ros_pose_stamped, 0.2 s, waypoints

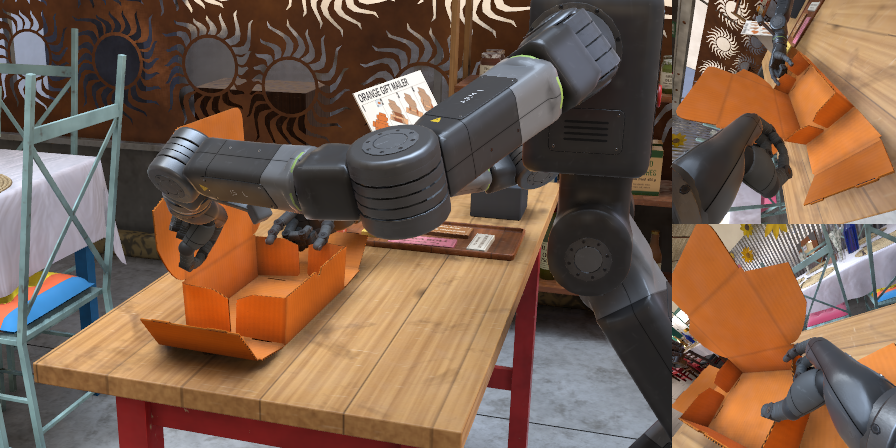R 466 -34 75, 5 93 -37, 100 -5 1, 50, tips 20 3 125, 18 92 126, 6 44 69, -9 41 61, -21 40 56. L 497 297 137, 35 -7 -93, -4 100 -9, 0, tips 17 -41 106, 19 -50 107, 7 -45 63, -10 -43 56, -22 -42 50. Base. Camera -70 1402 574, 29 -91 -29, -95 -31 0
right_pose: {position: {x: 0.4662, y: -0.0335, z: 0.0748}, orientation: {x: -0.597, y: -0.573, z: -0.410, w: 0.384}}
right_gripper: {position: 0.0502}
right_thumb: {thumb_x: 0.0198, thumb_y: 0.0027, thumb_z: 0.1254}
right_index: {index_x: 0.0176, index_y: 0.0920, index_z: 0.1262}
right_middle: {middle_x: 0.0064, middle_y: 0.0439, middle_z: 0.0688}
right_ring: {ring_x: -0.0095, ring_y: 0.0408, ring_z: 0.0612}
right_little: {little_x: -0.0211, little_y: 0.0399, little_z: 0.0557}
left_pose: {position: {x: 0.4971, y: 0.2968, z: 0.1373}, orientation: {x: -0.025, y: 0.983, z: -0.040, w: 0.176}}
left_gripper: {position: 0.0000}
left_thumb: {thumb_x: 0.0172, thumb_y: -0.0406, thumb_z: 0.1062}
left_index: {index_x: 0.0194, index_y: -0.0501, index_z: 0.1073}
left_middle: {middle_x: 0.0068, middle_y: -0.0448, middle_z: 0.0627}
left_ring: {ring_x: -0.0103, ring_y: -0.0435, ring_z: 0.0561}
left_little: {little_x: -0.0218, little_y: -0.0416, little_z: 0.0504}
base: {forward: 0.0000, left: 0.0000, turn_left: 0.000}

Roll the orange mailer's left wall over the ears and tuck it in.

right_pose: {position: {x: 0.4635, y: -0.0324, z: 0.0688}, orientation: {x: -0.598, y: -0.573, z: -0.406, w: 0.387}}
right_gripper: {position: 0.0537}
right_thumb: {thumb_x: 0.0149, thumb_y: 0.0000, thumb_z: 0.1254}
right_index: {index_x: 0.0146, index_y: 0.0937, index_z: 0.1261}
right_middle: {middle_x: 0.0064, middle_y: 0.0439, middle_z: 0.0695}
right_ring: {ring_x: -0.0095, ring_y: 0.0408, ring_z: 0.0609}
right_little: {little_x: -0.0210, little_y: 0.0398, little_z: 0.0548}
left_pose: {position: {x: 0.4973, y: 0.2968, z: 0.1370}, orientation: {x: -0.026, y: 0.983, z: -0.040, w: 0.176}}
left_thumb: {thumb_x: 0.0202, thumb_y: -0.0536, thumb_z: 0.1012}
left_index: {index_x: 0.0204, index_y: -0.0401, index_z: 0.1053}
left_middle: {middle_x: 0.0068, middle_y: -0.0438, middle_z: 0.0657}
left_ring: {ring_x: -0.0103, ring_y: -0.0425, ring_z: 0.0561}
left_little: {little_x: -0.0213, little_y: -0.0415, little_z: 0.0503}
base: {forward: 0.0000, left: -0.0002, turn_left: 0.000}
